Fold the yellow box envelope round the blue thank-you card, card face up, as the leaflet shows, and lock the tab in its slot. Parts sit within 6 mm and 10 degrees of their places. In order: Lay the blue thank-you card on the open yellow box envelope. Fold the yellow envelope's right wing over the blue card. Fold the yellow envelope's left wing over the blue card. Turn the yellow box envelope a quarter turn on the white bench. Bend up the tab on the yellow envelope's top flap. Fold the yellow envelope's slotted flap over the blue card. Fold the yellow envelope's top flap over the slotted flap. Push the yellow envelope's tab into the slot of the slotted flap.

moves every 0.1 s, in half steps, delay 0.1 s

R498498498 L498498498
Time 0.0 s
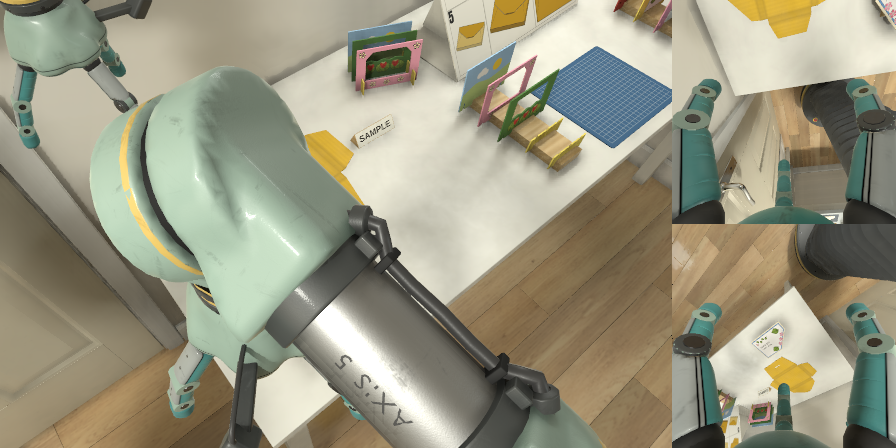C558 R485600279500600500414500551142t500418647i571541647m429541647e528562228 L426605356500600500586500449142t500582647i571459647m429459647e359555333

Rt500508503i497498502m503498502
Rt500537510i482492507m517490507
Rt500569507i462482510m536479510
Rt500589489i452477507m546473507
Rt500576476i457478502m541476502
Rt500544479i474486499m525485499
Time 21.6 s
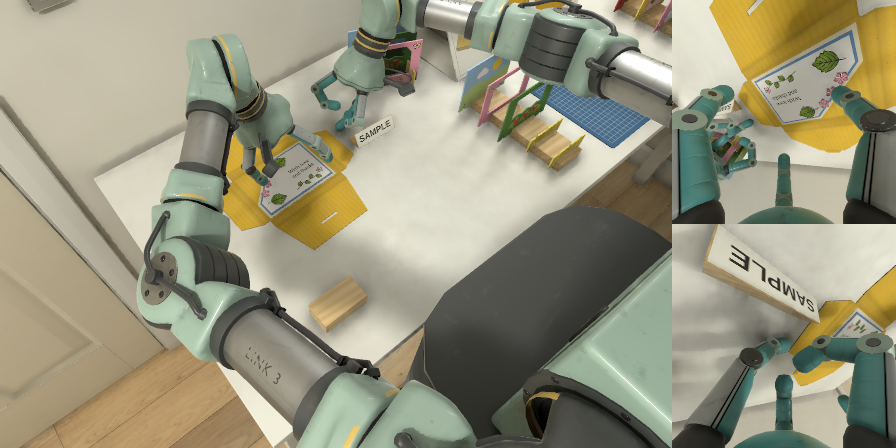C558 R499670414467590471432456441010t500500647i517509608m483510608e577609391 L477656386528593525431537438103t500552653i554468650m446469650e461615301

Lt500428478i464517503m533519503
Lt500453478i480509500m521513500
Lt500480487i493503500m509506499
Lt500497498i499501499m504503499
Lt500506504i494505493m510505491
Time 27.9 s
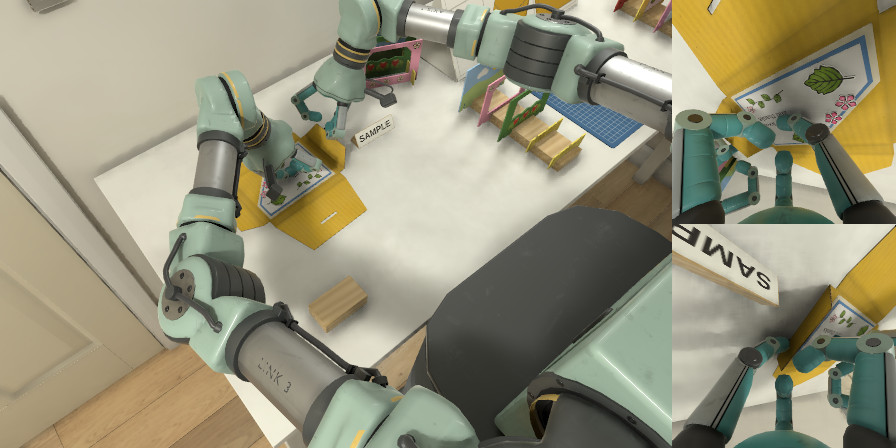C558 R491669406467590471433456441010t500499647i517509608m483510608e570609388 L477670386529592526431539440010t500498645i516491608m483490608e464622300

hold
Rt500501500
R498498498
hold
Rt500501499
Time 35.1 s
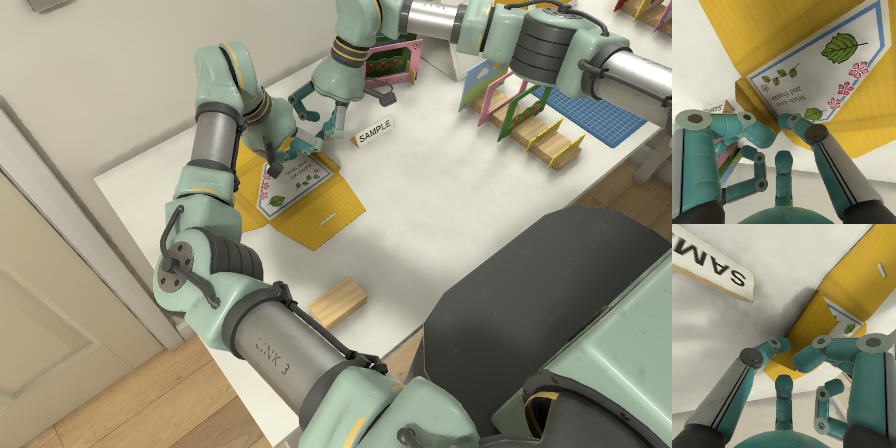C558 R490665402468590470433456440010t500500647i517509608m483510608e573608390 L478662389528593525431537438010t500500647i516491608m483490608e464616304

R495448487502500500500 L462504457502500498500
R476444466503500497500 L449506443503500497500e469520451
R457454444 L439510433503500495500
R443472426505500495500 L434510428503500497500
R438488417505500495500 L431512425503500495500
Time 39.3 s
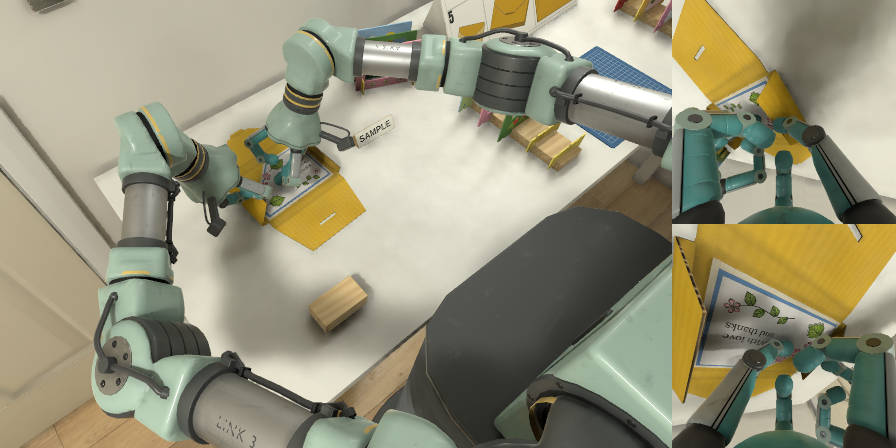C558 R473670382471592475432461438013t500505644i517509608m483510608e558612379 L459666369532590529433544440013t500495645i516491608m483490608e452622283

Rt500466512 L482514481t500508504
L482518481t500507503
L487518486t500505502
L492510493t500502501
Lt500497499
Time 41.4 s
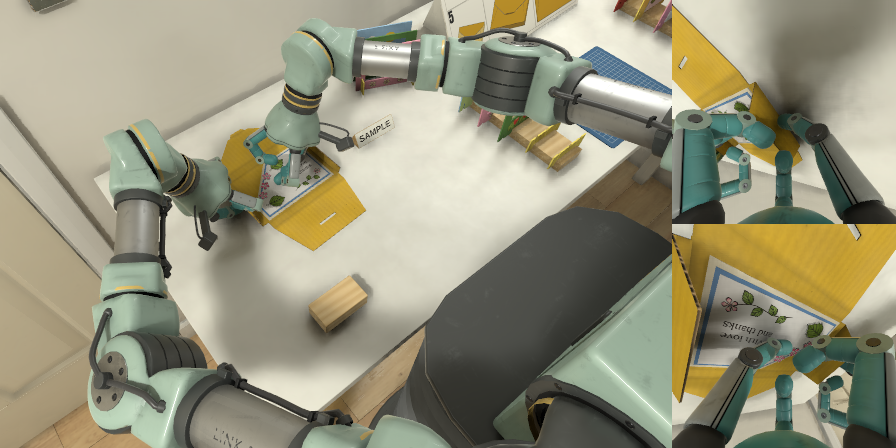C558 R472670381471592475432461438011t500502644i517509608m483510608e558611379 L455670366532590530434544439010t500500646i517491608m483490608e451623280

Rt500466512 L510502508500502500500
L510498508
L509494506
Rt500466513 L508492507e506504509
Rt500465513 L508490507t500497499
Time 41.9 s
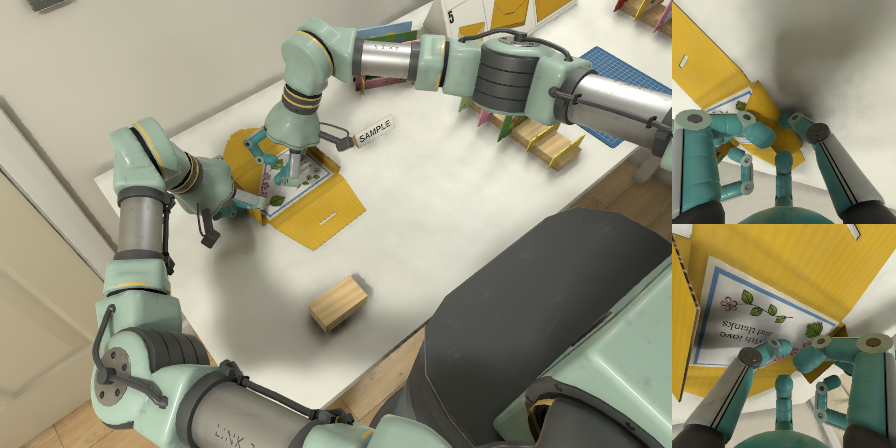C558 R472670381471592475432461438011t500502644i517509608m483510608e558611379 L456669367532590530433544440011t500502647i517491608m483490608e452623281

L509490506
Rt500463512 L510488508t500495498
L512490510t500493497
R509528502501502496500t500463512 L515492511t500492496
L517496513t500491495
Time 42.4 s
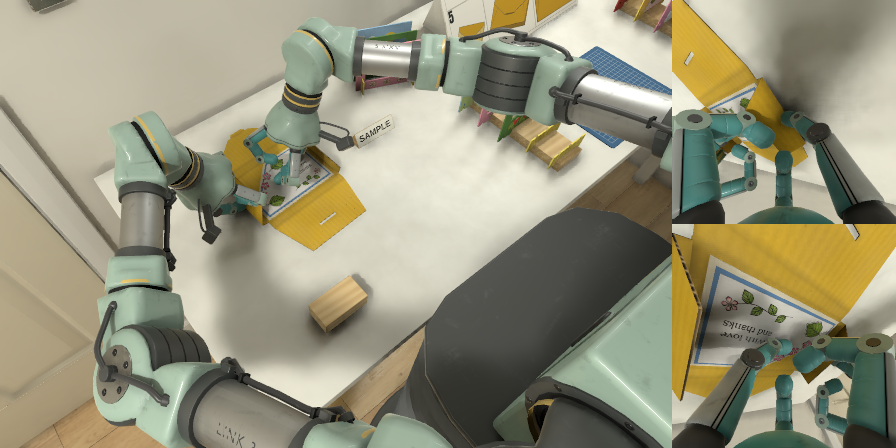C558 R472669381471592475432461438011t500502645i517509608m483510608e558611379 L457668368532590529433544439013t500505649i517491608m483490608e452623282

L520498516t500490495
Rt500463511 L520502518t500489494
L522506518t500488494
Rt500464511 L515506511t500492495
Rt500464512 L507500505t500498498
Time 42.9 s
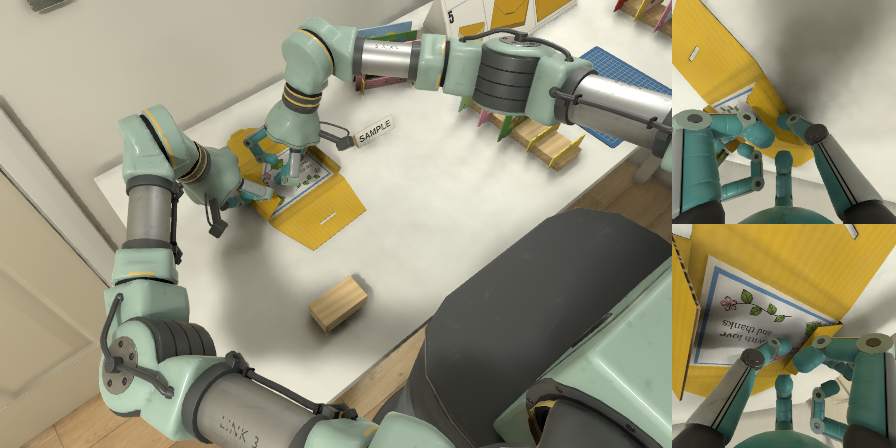C558 R472669381471592474432461438011t500502645i517509608m483510608e558611379 L460667370532590529433544440013t500495644i517491608m483490608e453623285

Rt500465512 L495496495t500501500
R508522500t500466511 L487490488t500502501
R496488491 L482486481t500503502
R483450479t500467511 L479486480t500505503
R483446479 L485488485t500505503
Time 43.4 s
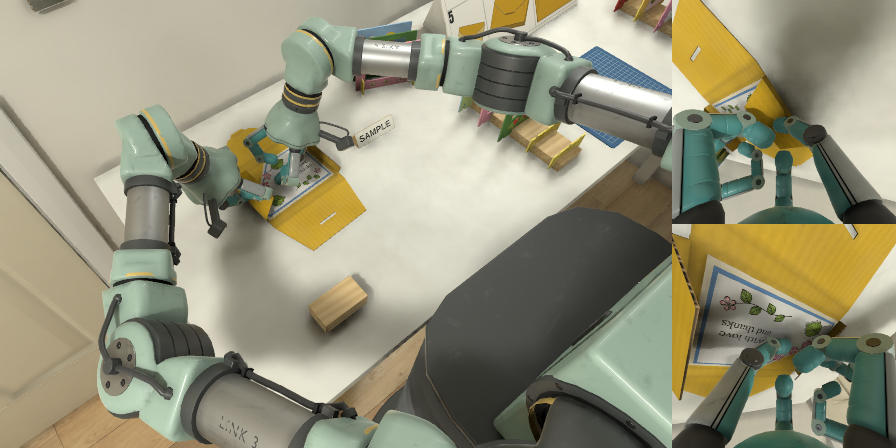C558 R471668380471592475431462438014t500493649i517509608m483510608e556609378 L458666368533590530433544440013t500495644i517491608m483490608e451622282

R493464487t500483505
Rt500513497
Rt500526492
Rt500521493
Rt500514494
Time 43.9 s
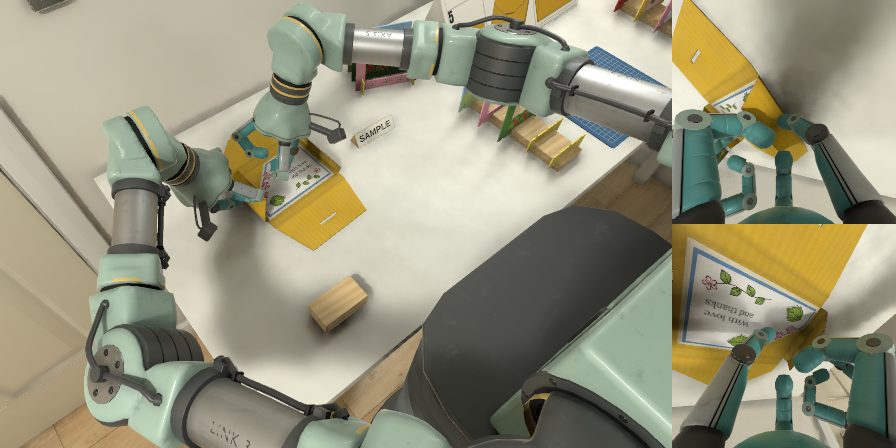C558 R470662379472593475431463438016t500490651i517509608m483510608e555607378 L456665367533590530433544440010t500499646i517491608m483490608e451622281

Rt500507497
L502498498
R504496499t500502499 L503498495
hold
L503498497
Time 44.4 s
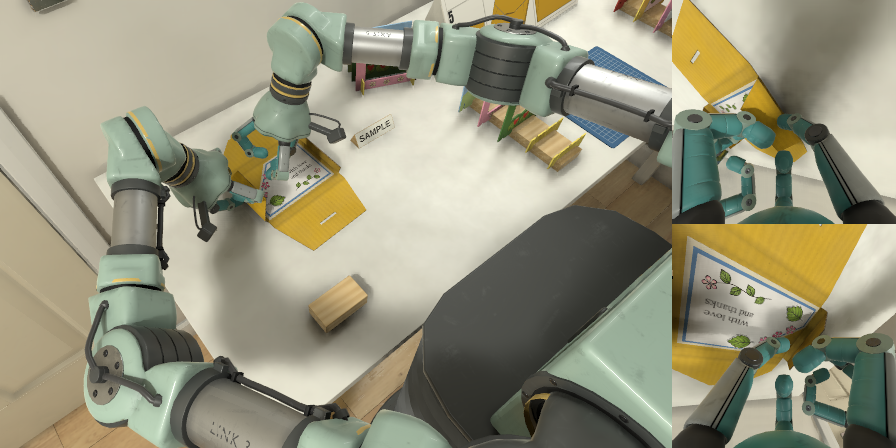C558 R469662379472593475431463438010t500500647i517509608m483510608e555606378 L456665367533590530433544440010t500499646i517491608m483490608e450622280

hold
hold
R512480510498498498500 L505498495498500502500
R525464521495496495500 L510500488497500503500
R549464549494496491500 L513500483495500505500
R570482569494496489500 L514502481493500506500
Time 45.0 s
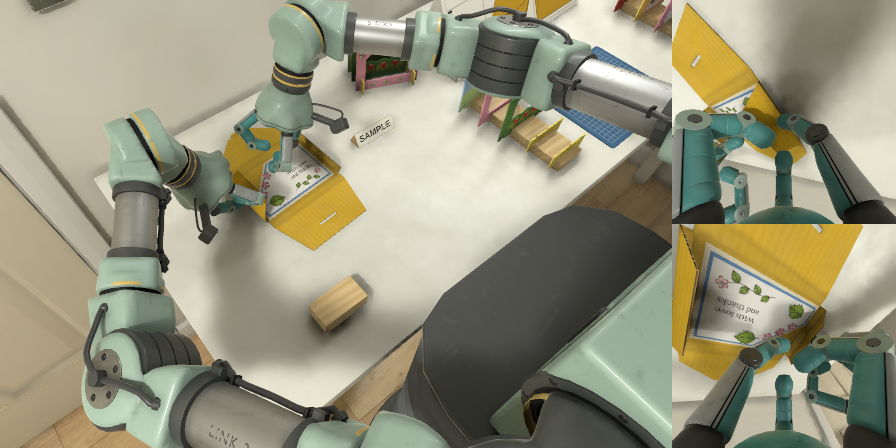C558 R473658382475593473431463438010t500500647i517509608m483510608e556603380 L457666365531591528433542439010t500499646i517491608m483490608e450622279

R585494584491494488500 L516502480493500508500
R588502588491494488500 L518504478493500508500
R578518580491494488500 L516504480493500508500
R565538564492496490500 L511506483
R543556538 L508508490497502503500
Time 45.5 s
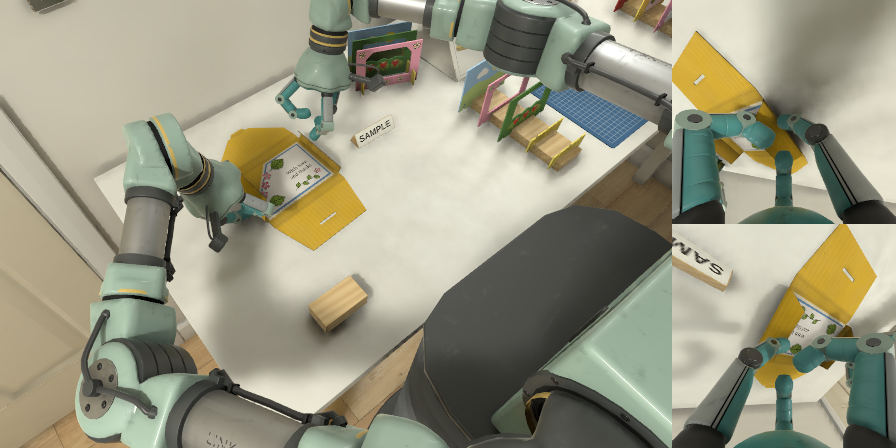C558 R490661401485593466430465437010t500500647i517509608m483510608e560599384 L460667361526594524431535437010t500499646i517491608m483490608e449623277

R521560512 L507510494
R502542491 L513506503
R492518481 L519502510
R487500478 L519498514
R492498479 L517496511
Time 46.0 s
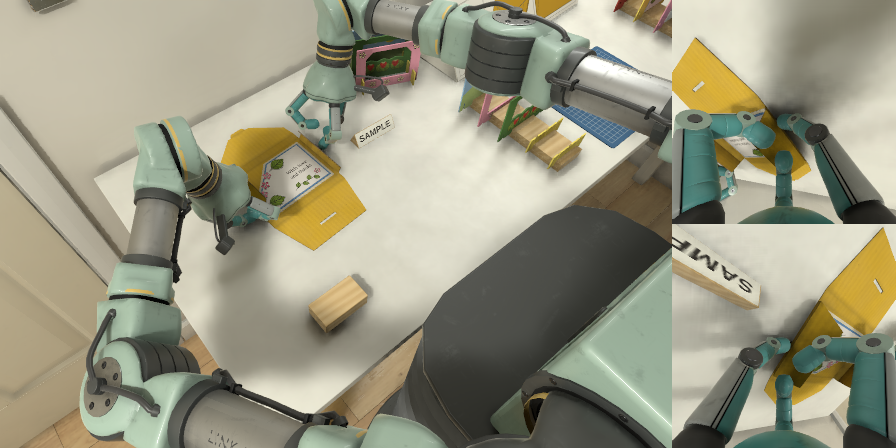C558 R490669401486592464430465438010t500500647i517509608m483510608e553602378 L462669362526594523430535438010t500499646i517491608m483490608e450624278

R493496485 L518496500500498502500
R496496489504502501500 L522498489501498504500
R492496490505502505500 L530498477503498503500
R491496488508504507500 L537498470505500503500
R487496486508504509500 L546498466505500505500
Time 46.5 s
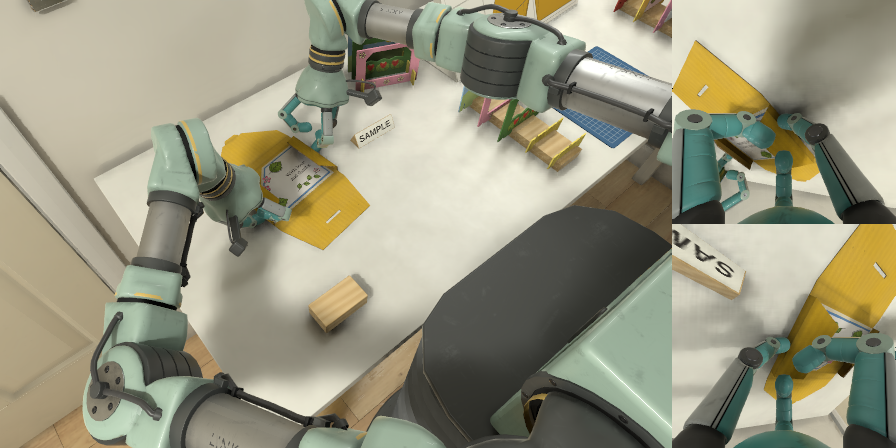C558 R487669400484593467430466437010t500499647i517509608m483510608e554603378 L467669359524594524430534437010t500500646i517491608m483490608e450626275

R480496484510506508500t500501499 L550498465505498505500
R473496479510506510500 L556498464505498505500
R468496472511508512500 L558498467507498505500
R467496468511508512500t500502500 L561496471508498507500
R466496464511508512500 L562498475508498507500
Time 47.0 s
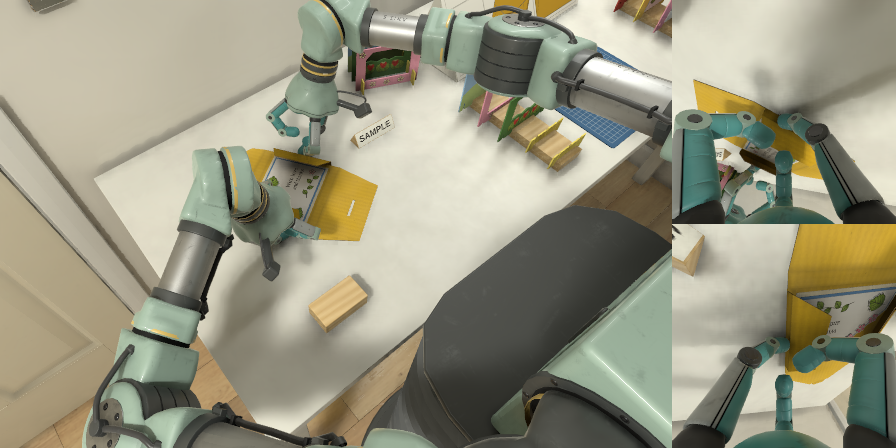C558 R480669396476594476429466438010t500499647i517509608m483510608e559606382 L479669351520594530429534438010t500500647i517491608m483490608e450631268

R465496458511506512500 L561498481508498507500
R464498455510506510500t500502499e496524489 L558498486507498505500t500499500e504506501
R467498452510506510500 L551498491505500505500
R469498451510506508500 L544498495505498505500t500499500
R476498452508506509500t500502499 L539498500505498505500
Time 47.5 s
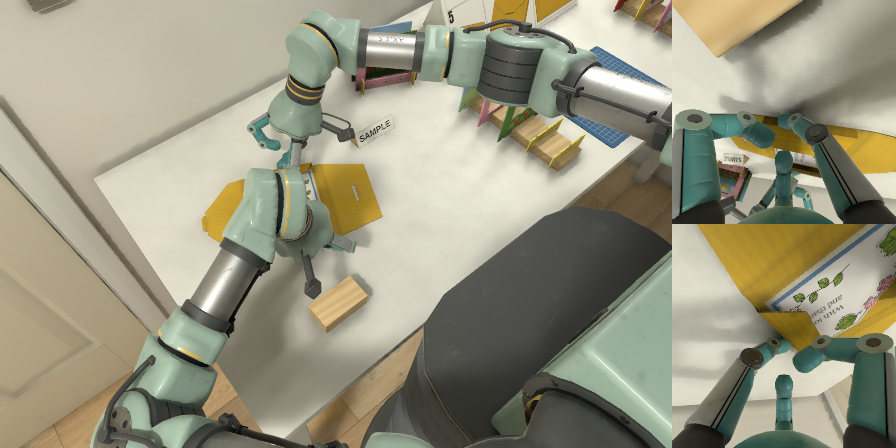C558 R471669387468594486428466439010t500500647i517509608m483510608e560610381 L491669348515593534429534439010t500500647i517491608m483490608e451633267

R480498455508504507500 L533498501505498505500
R486498462506504507500t500501499 L525496503505500505500
R488498472505502505500 L519496502e500494510
R489496488 L518496496e495488507
R491492504t500499500 L516492488e493484504
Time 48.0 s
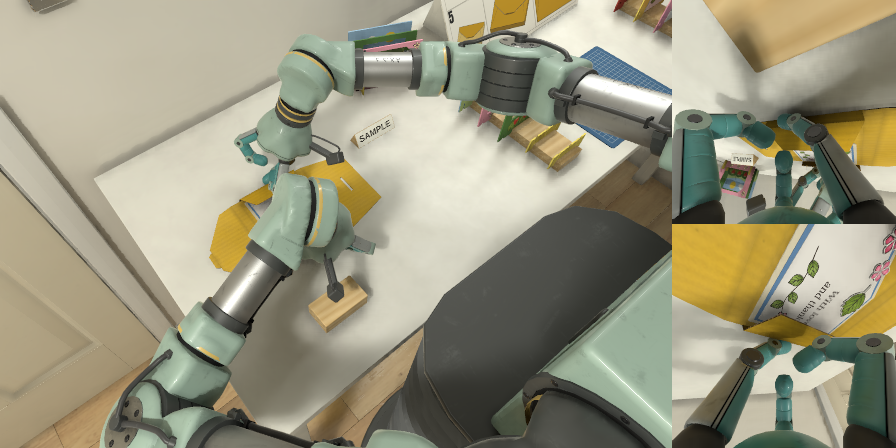C558 R467669380463593491428466439011t500502646i517509608m483510608e559613379 L496669348512592537428534439010t500500647i517491608m483490608e452633269

R490478512 L515478485e491484504
R492466512 L512466487e491480508
R497468507t500499501 L509470492
hold
hold
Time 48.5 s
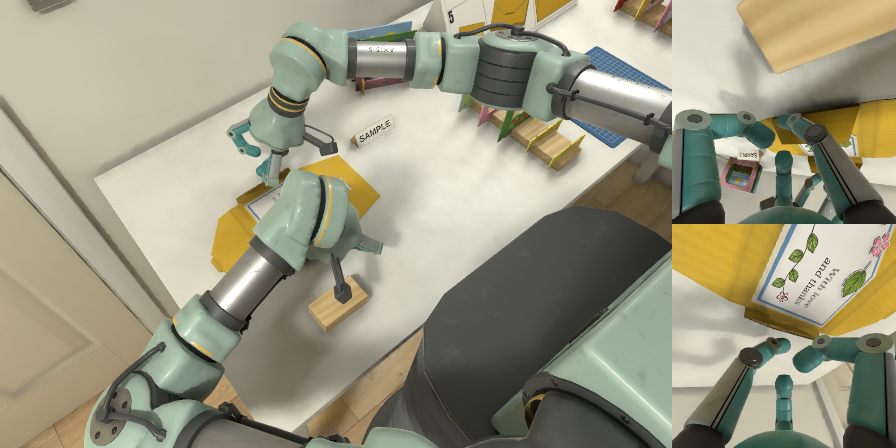C558 R465664382463593491428466439010t500500647i517509608m483510608e557609379 L498664345512592537428534439010t500500647i517491608m483490608e450630270

hold
hold
hold
L502496502
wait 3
L502472500
R502496498 L495450497499502496500
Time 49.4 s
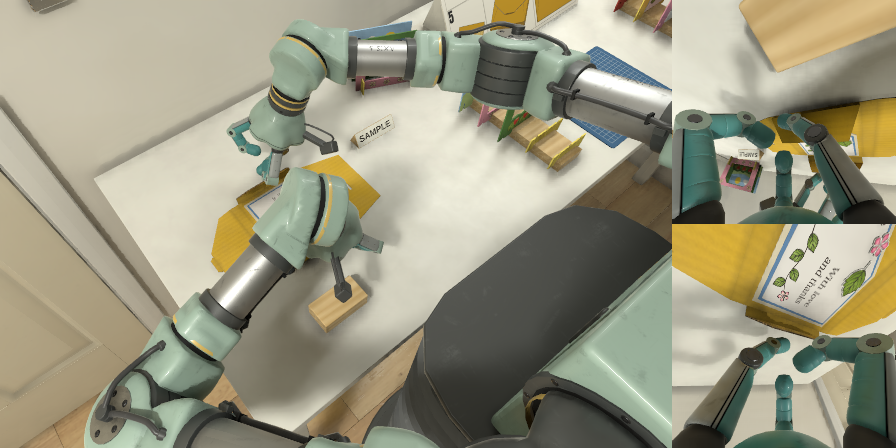C558 R465664382463593491428466439010t500500647i517509608m483510608e557609379 L498663346513592537428534439010t500500647i517491608m483490608e450629271

L466444493498504492500
R502492498 L429462484496504491500
R503472497498500500500 L400478480496504489500
R502450491496500501500 L391490476496506489500
R498446460490500502500 L389496477496506489500
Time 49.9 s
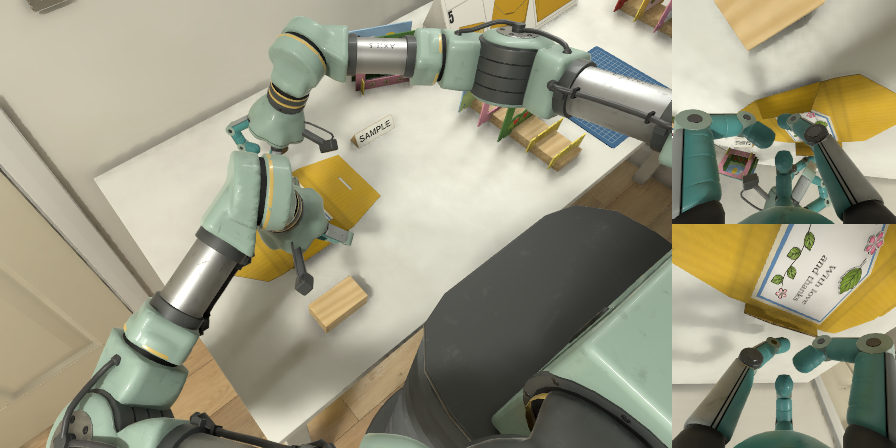C558 R465661382463592491428465440010t500500647i517509608m483510608e557607380 L483656343520592534429538441010t500500647i517491608m483490608e444623261

R494462422484498501500 L389498477496506491500
R490480394480496502500 L389496477496506491500
R490492384480496502500 L389496477496506491500
R489498382480496502500 L389498477496506491500
R490506386480496502500 L393506478496506491500
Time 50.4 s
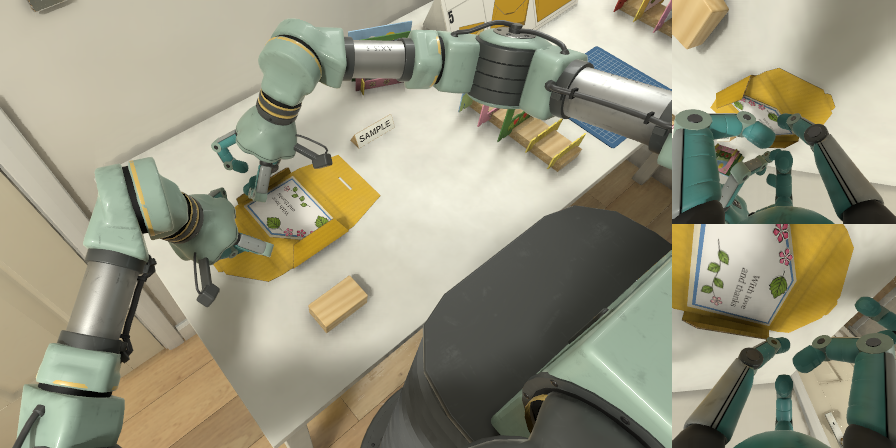C558 R462656360462590478430456443010t500500647i517509608m483510608e555609377 L457656338530591530429542443010t500500647i517491608m483490608e440616251

R492534412484496503500 L421536484496504493500
R496564442488498502500 L455568489497502495500
R500572471 L485576495
R504562491496500501500 L498560498500502500500
R509548502 L507532505
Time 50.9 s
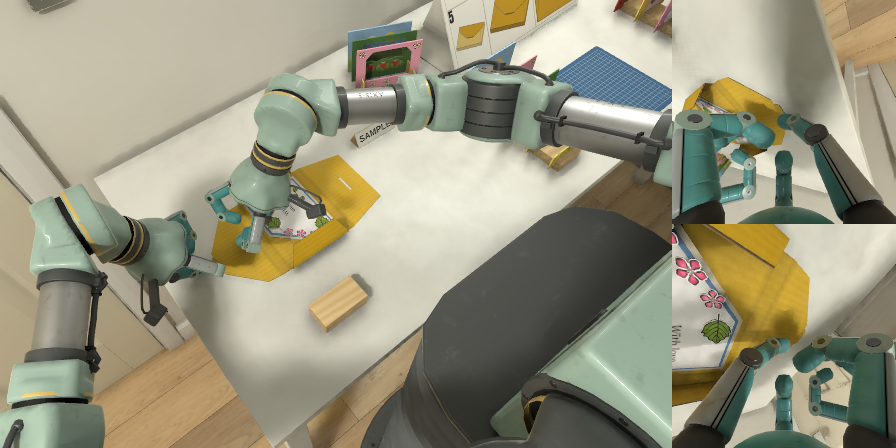C558 R460668347461587469432451446010t500500647i517509608m483510608e553619371 L445668336534590527430544444010t500500647i517491608m483490608e441619251

R511542506 L514512509
R511528504 L519500512
R507520503 L517498511
Rt500493504
Rt500492505 L509500506
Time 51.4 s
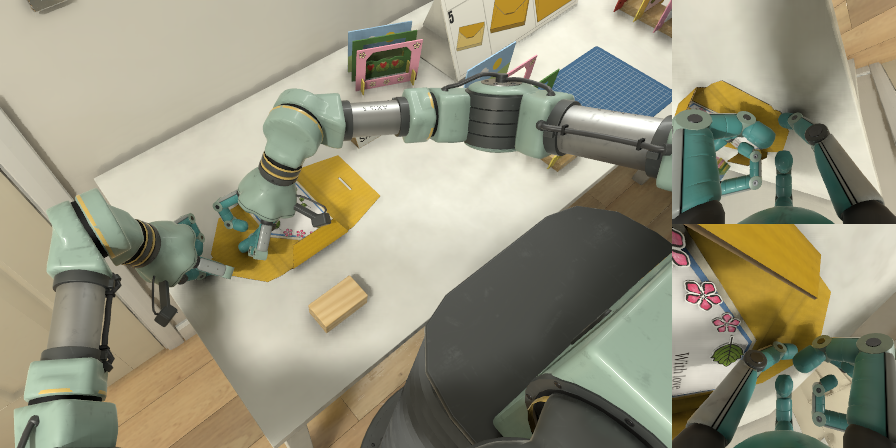C558 R461672348461587469432450446016t500510641i517509608m483510608e555622371 L448669337534590527429543444011t500502648i517491608m483490608e442620252

Rt500491506 Lt500498498
Rt500489507
Rt500488508 Lt500497498
Rt500486508 Lt500496498
Rt500484509 L505502505
Rt500482510 L503502505500502498500t500495498
Rt500481510 L503498505t500495498
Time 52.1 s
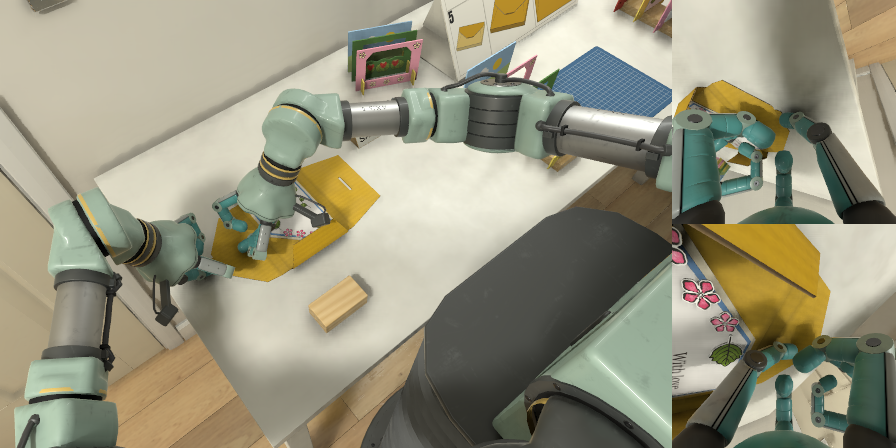C558 R461672348460586469432450446016t500509641i517509608m483510608e555622371 L448670337534590527429543444011t500502647i517491608m483490608e442620253

Rt500480511 L506494507t500495498
Rt500478511 L506490507
Rt500477511 L506490507
Rt500476511 L506490507t500493497
Rt500474512
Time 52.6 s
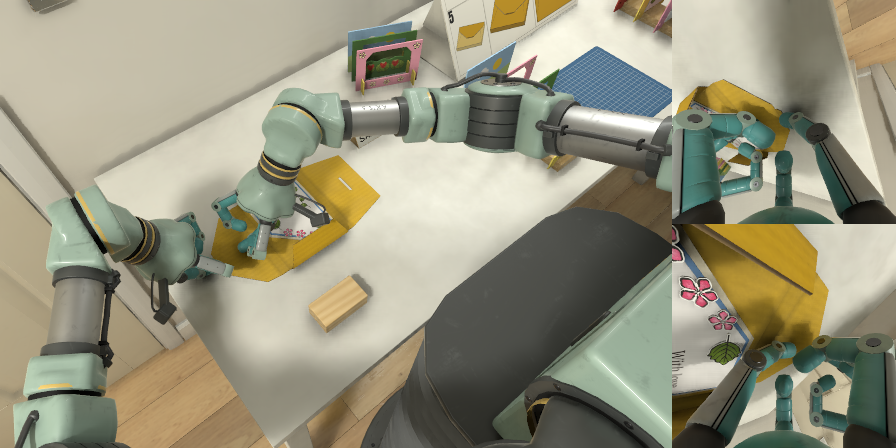C558 R461672348460586469432449446015t500507642i517509608m483510608e554622371 L448669338535590526429543444011t500503648i517491608m483490608e442620254

Rt500473512 Lt500492496
R506516501t500472512
Rt500471512 L508496507t500491495
Rt500470512 L508498507
Rt500468512 Lt500490494
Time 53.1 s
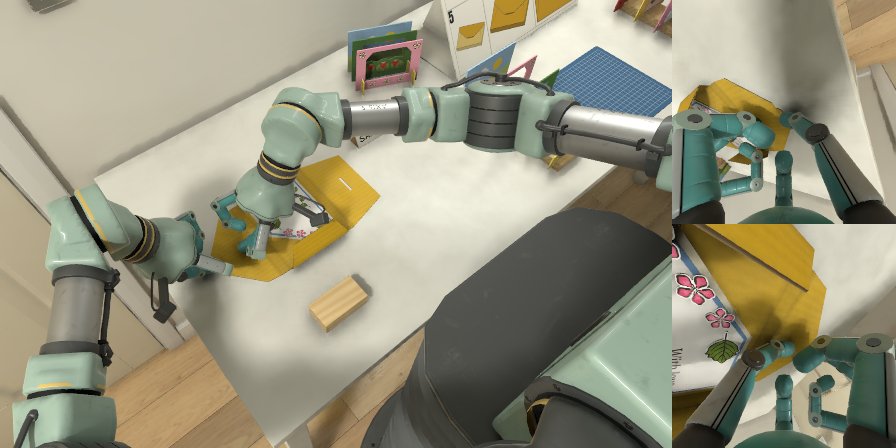C558 R460671348460586469433449446013t500505644i517509608m483510608e554622371 L448669338534590526429543444011t500502648i517491608m483490608e442619254

Rt500468512 L508498507
Rt500467512 L502496502t500490493
L495494497
Rt500467512 L490490492t500491494
Rt500466512 L485486487t500502502
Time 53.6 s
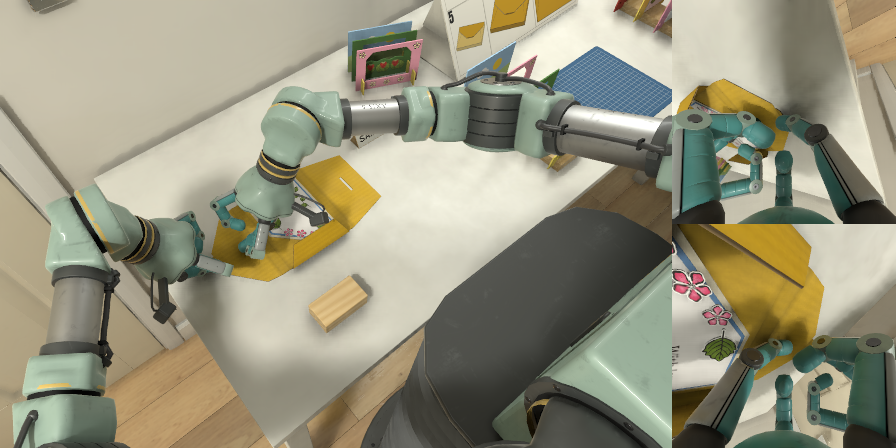C558 R460671348460586469433449446012t500503645i517509608m483510608e554622371 L447669338535590526429544445014t500493642i517491608m483490608e441619253

L490488490t500506504
Rt500465512 L495492495t500507504
Rt500465512
Rt500465512
Rt500464512
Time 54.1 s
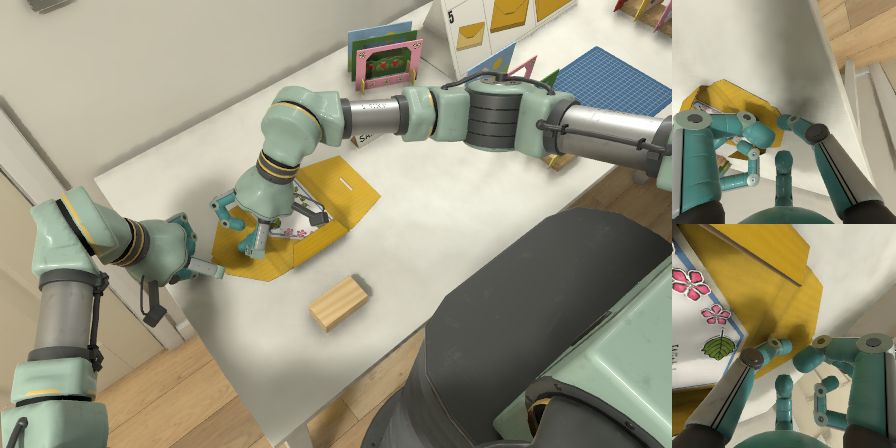C558 R460670347459586469433449446011t500502646i517509608m483510608e554621371 L445667336535590527429544445010t500500646i517491608m483490608e441618252

R509526504501500496500t500464511 L502500502
Rt500463511 L502508502
L505516503
L508518507
Rt500464511 L512510510
Rt500465511 L515504511
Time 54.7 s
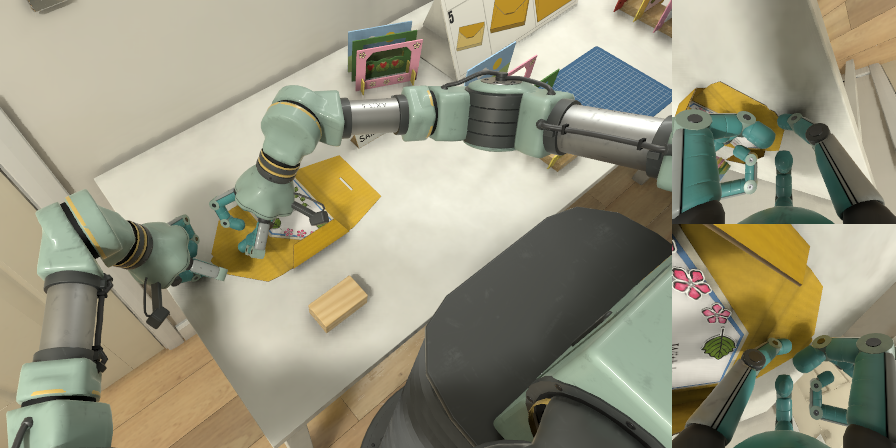C558 R460670348460586468433449446011t500502646i517509608m483510608e554621371 L446670337535590527429544445010t500500646i517491608m483490608e442620253

L514498509
Rt500466510 L510494508
L507492505
Rt500467510 L507490505
L505490503
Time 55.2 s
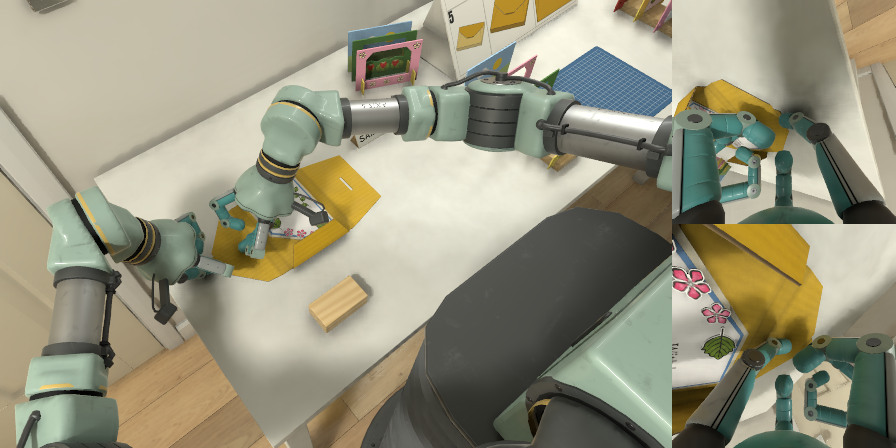C558 R460670347460586468433449446011t500501646i517509608m483510608e554621371 L448669338535590527429544444011t500502647i517491608m483490608e442620254

Rt500469511 L505492503t500497499
L505494503t500496499
Lt500495498
Lt500494498
L505500503t500493497
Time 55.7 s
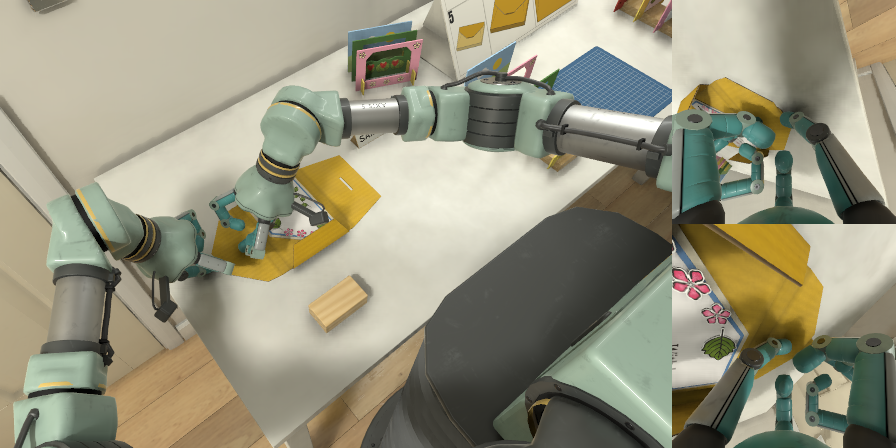C558 R460670347460586468433449446011t500502645i517509608m483510608e554621371 L448668338534590527429544444012t500503648i517491608m483490608e442619254

hold
L507500505
L507500505t500494496
L502500500
L495498495t500494496
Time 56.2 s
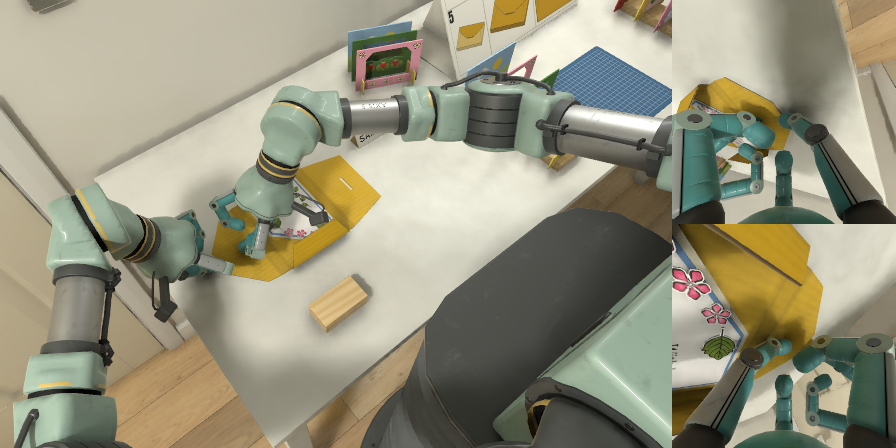C558 R460670348460586468433449446011t500502645i517509608m483510608e554621371 L448668338534590527429544444010t500500647i517491608m483490608e442619254

Rt500469511 L487492488
L485486487t500498498
L488488490t500503501
Lt500504503
Lt500504503
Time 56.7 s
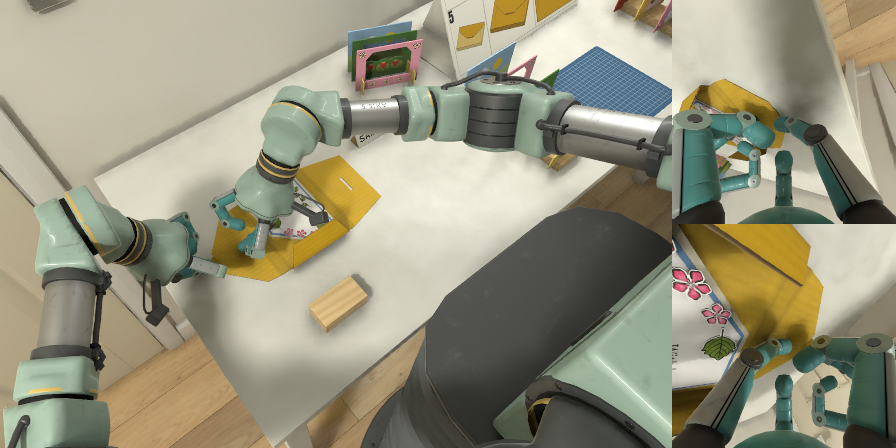C558 R460670348460586468433449446011t500502645i517509608m483510608e554621371 L445667336535590527429544445012t500497645i517491608m483490608e441618252

Rt500470511
hold
L502498500
hold
L502502502
L505512503
L509516506
L515512511
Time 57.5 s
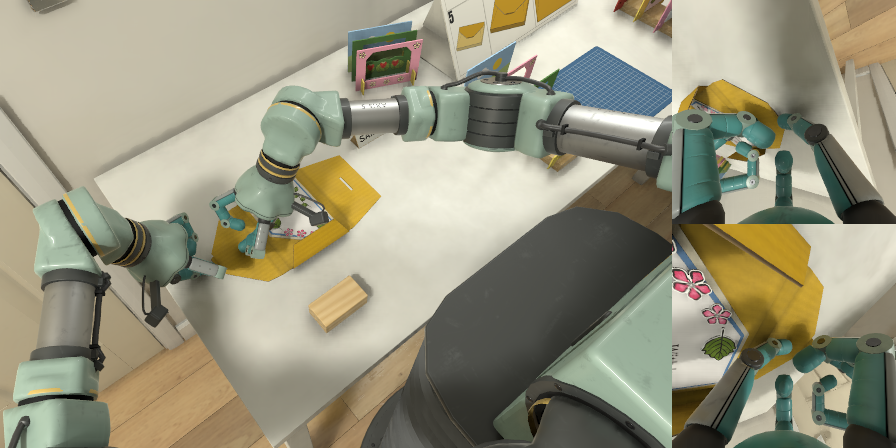C558 R460670348460586468433449446011t500502645i517509608m483510608e554621371 L446669336535590527429544445010t500500647i517491608m483490608e441619252

L515502511
Rt500470510 L512494510
L509490506
L509488506
Rt500470511 L509490506t500499499
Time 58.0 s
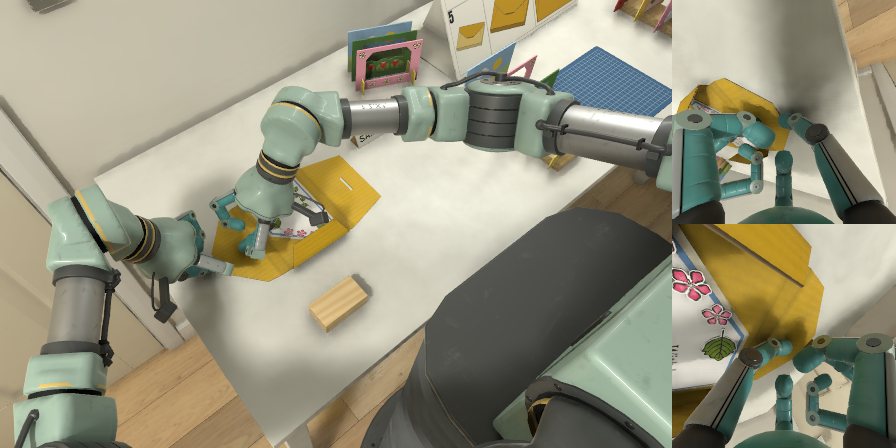C558 R460671348460586468433449446011t500502644i517509608m483510608e554621371 L448668338535590527429544444010t500501647i517491608m483490608e442619254

Rt500471511 L509494506
L510498508
L512502508t500497498
Rt500471512 L512506508
L509508506t500497498
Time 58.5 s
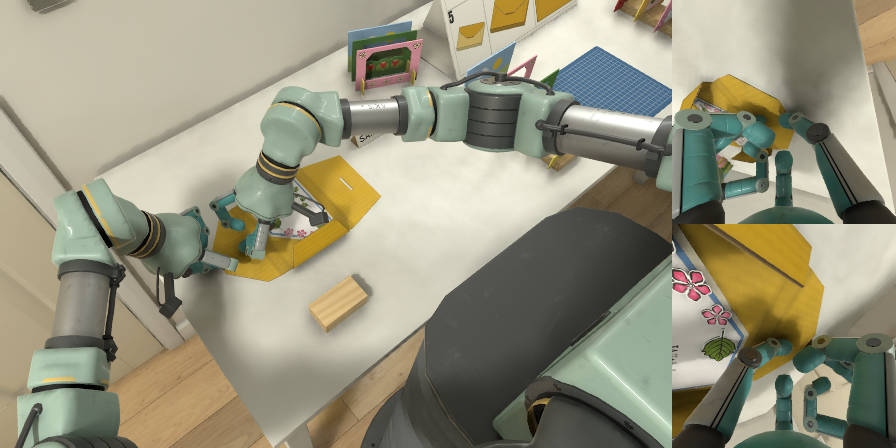C558 R460671348460586469433449446011t500502644i517509608m483510608e554621371 L450668340535590527429544445010t500501647i517491608m483490608e442620255

L507510505
L502510502t500499500
Rt500469512 L500504500t500500501
L497488497
Rt500468512 L492480493t500502502
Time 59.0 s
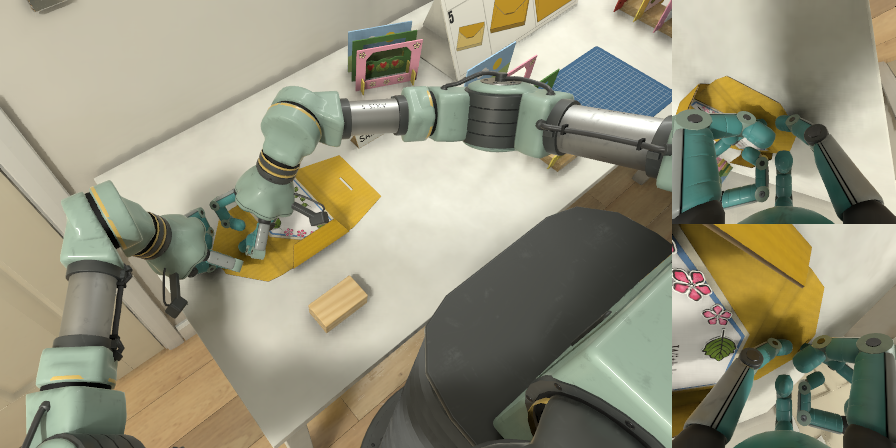C558 R460671348460586468433449446011t500503645i517509608m483510608e554621371 L451670340535590527429544445011t500497645i517491608m483490608e442621255

L488478490t500503502
R504498499 L483484485t500502501
R494456491t500467511 L477492480t500501500
R489436486 L478498482
R492450490t500476506 L487500488
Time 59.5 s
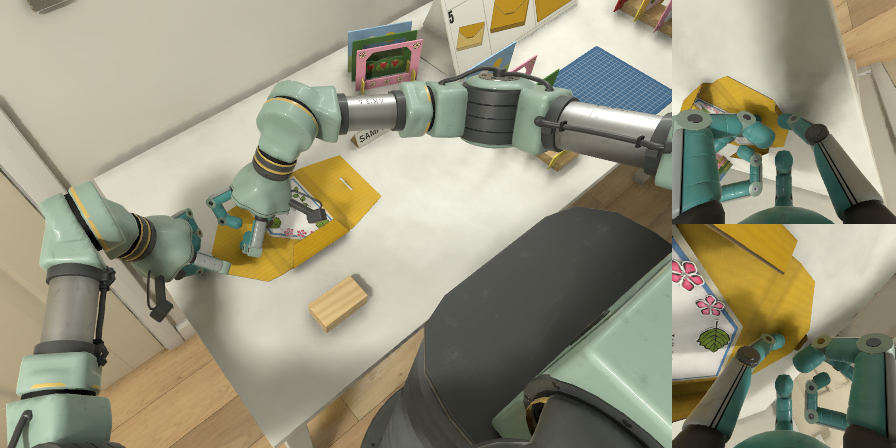C558 R459665347461587469432450446025t500477655i517509608m483510608e552618371 L446667337535590527429544444010t500500647i517491608m483490608e441618252

Rt500493501
Rt500517496
R506494499t500523494
Rt500519494
Rt500514494
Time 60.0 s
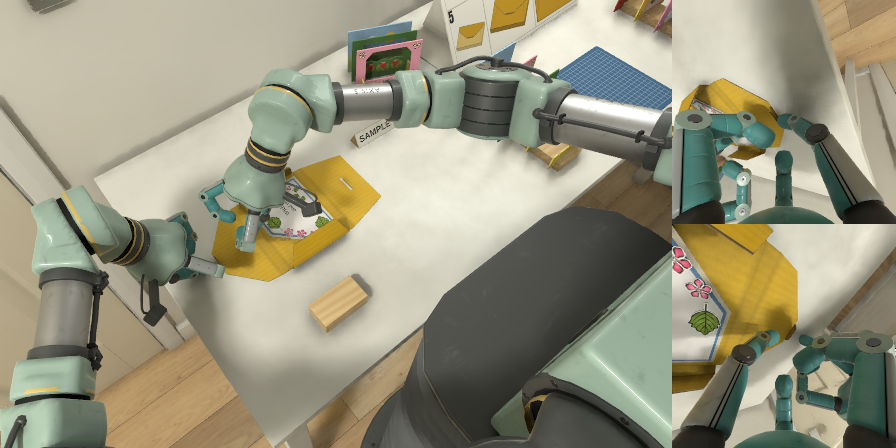C558 R458662346461587469432450446016t500491651i517509608m483510608e551616371 L445667336535590527429544445010t500500647i517491608m483490608e441618252

Rt500509496
hold
hold
hold
Rt500501500
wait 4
R524498515 L521490514
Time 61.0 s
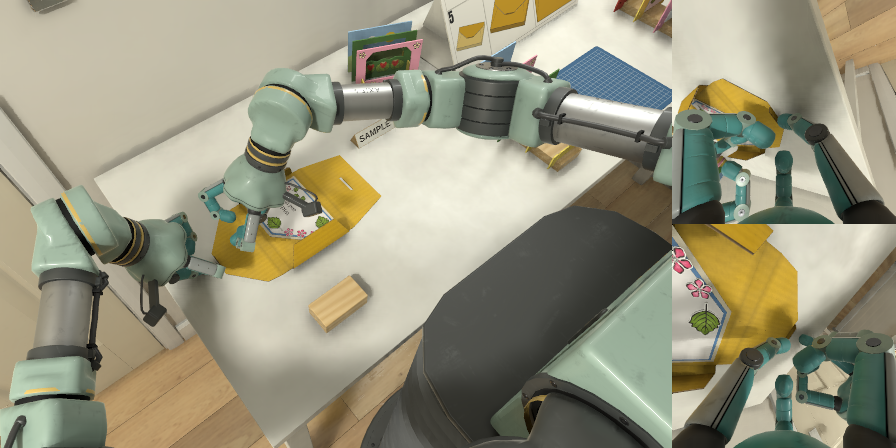C558 R458662346461587469432450446010t500500647i517509608m483510608e551616371 L445667336535590527429544444010t500500647i517491608m483490608e441618252

R546500535 L542482532502500500500
R574504558502502498500 L567482555
R591504571 L584490568503502497500
R600504577503500497500 L591498575
R602504577503500497500 L589504571503502497500
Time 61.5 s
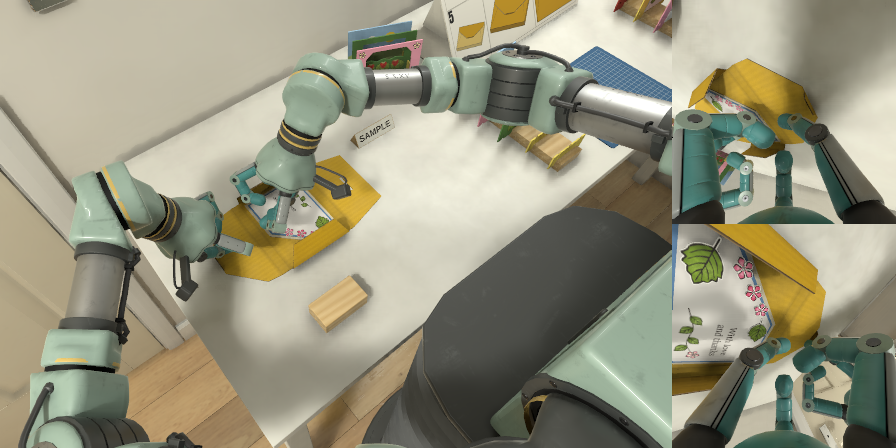C558 R474663358462588470431452446010t500500647i517509608m483510608e566618382 L459665348536589528429546446010t500500647i517491608m483490608e444621261

R600504577 L571512556502500498500
R600506577501502496500 L548522535
R600506577501500496500 L521532514
R600506577503500495500 L504536499
R598512577 L496530493
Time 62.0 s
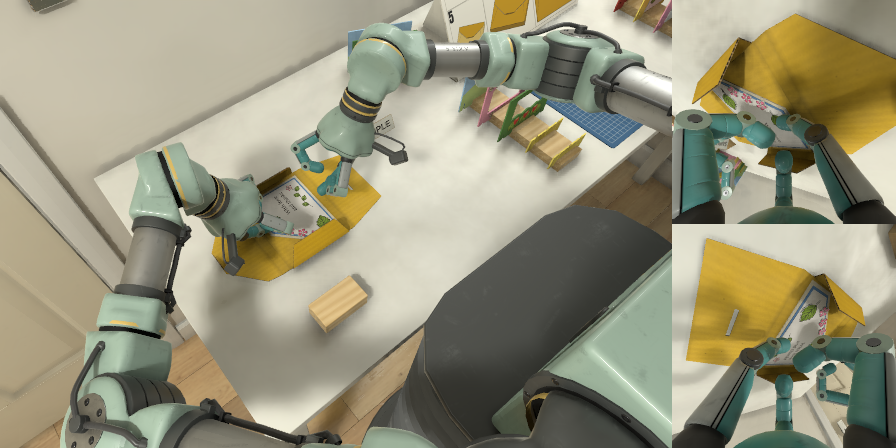C558 R496665375464589472430455445010t500500647i517509608m483510608e588617392 L469670356537588529430547446013t500494643i517491608m483490608e447625268

R593520572502500498500
R576524560
R551522540
R522514518 Lt500512508
R500508500 Lt500513509
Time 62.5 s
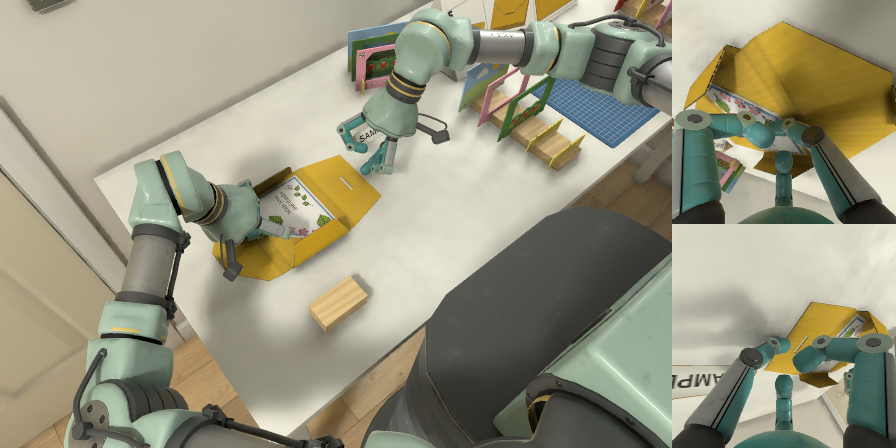C558 R512670387465590473429456445010t500500647i517509608m483510608e602618395 L468671355537588529430547446016t500490640i517491608m483490608e448626268

R488502490 Lt500515509
R487500488 Lt500516510
R492498491
L504512499t500518510
R497500495500500500500 Lt500519511
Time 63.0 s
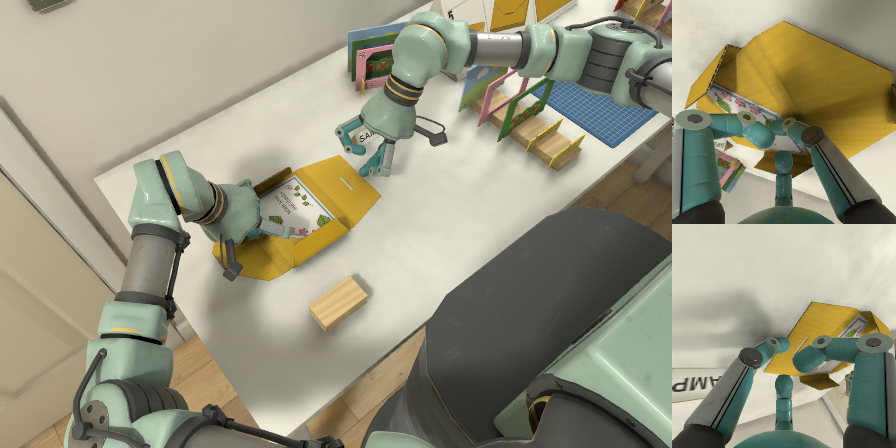C558 R510670386465590473429456445010t500499647i517509608m483510608e600618394 L468671355537588529430547446015t500491641i517491608m483490608e448626268

Lt500521511
Lt500522512
R497498495500500500500t500502499 Lt500524512
R495492495 Lt500525512
R495484495 Lt500526512
R492472493500500500500t500503498 Lt500527512
